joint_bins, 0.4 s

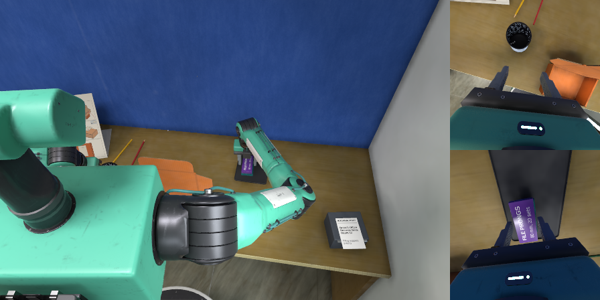R joints 38 36 -46 71 50 -84 28, 639 -354 46, 0 -1 -100, -11 -99 1, 54. L joints 58 53 -80 137 43 -90 81, 444 193 241, 37 0 -93, 0 -100 0, 70. Torso joints 752. Base. Camera -195 -303 1094, 65 3 -76, 1 -100 -4

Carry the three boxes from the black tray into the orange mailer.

128 128 128 128 128 128 128 159 128 128 128 128 128 128 128 163 128 128 128 128
